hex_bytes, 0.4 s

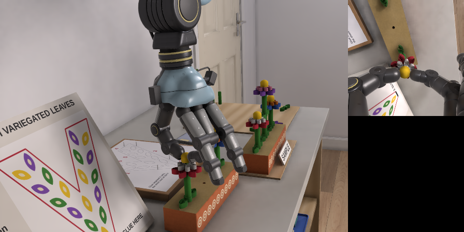R 3 303 716, 5 100 -4, 68 -6 -73, 15, tips 0 -22 158, 30 101 173, 0 16 160, -30 101 174. Camera 442, -2 29 96, 100 7 0

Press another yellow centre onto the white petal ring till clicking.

7FA80083C800800800FF7800800800800800800800800800800800800
